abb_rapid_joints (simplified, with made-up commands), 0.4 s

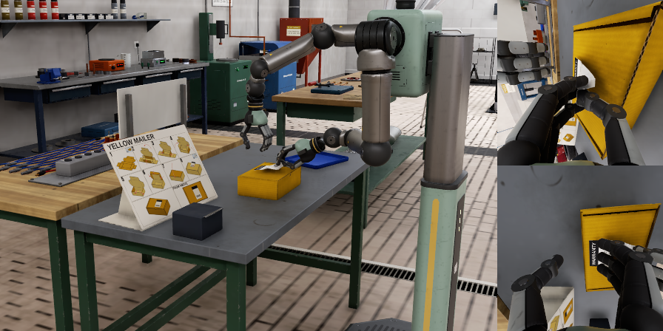R joints 92 -4 -128 54 -59 24 -31, 625 -25 156, -2 0 -100, -100 -7 2, 53, tips 0 -36 145, 23 35 147, 0 35 147, -23 35 147. L joints -5 1 -57 96 63 -26 -6, 498 2 114, 88 7 -47, -47 -2 -88, 0, tips 0 5 144, 23 3 144, 0 -8 146, -23 4 143. Torso joints 876. Base. Camera -503 2035 661, 48 -85 -24, -87 -49 0
T_ROB_R: MoveAbsJ [91.9,-3.9,-127.7,53.6,-59.5,23.8,-31.0], v10, fine, tool0;
T_ROB_R: g_MoveTo 53.2;
T_ROB_R: Set_thumb [0.0,-36.1,145.1];
T_ROB_R: Set_index [23.0,34.7,146.7];
T_ROB_R: Set_middle [0.0,34.8,146.5];
T_ROB_R: Set_ring [-23.0,34.7,146.7];
T_ROB_L: MoveAbsJ [-4.6,0.7,-56.9,96.1,63.4,-26.5,-6.0], v10, fine, tool0;
T_ROB_L: g_MoveTo 0.0;
T_ROB_L: Set_thumb [0.0,4.7,144.4];
T_ROB_L: Set_index [23.0,2.6,144.1];
T_ROB_L: Set_middle [0.0,-8.3,146.5];
T_ROB_L: Set_ring [-23.0,3.7,143.3];
Set_torso [876.1];
Set_base [0.0,0.0,0.0];

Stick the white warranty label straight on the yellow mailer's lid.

T_ROB_R: MoveAbsJ [83.7,-21.1,-141.2,26.1,-58.6,40.1,-33.2], v300, fine, tool0;
T_ROB_R: g_MoveTo 52.6;
T_ROB_R: Set_thumb [0.0,-35.3,145.1];
T_ROB_R: Set_index [23.0,34.8,146.6];
T_ROB_R: Set_middle [0.0,34.9,146.5];
T_ROB_R: Set_ring [-23.0,35.1,146.7];
T_ROB_L: MoveAbsJ [-3.8,-0.6,-55.3,97.2,64.3,-34.2,-9.2], v20, fine, tool0;
T_ROB_L: Set_thumb [0.0,-3.3,140.6];
T_ROB_L: Set_index [23.0,2.7,144.1];
T_ROB_L: Set_middle [0.0,5.4,139.8];
Set_base [0.0,0.1,0.0];
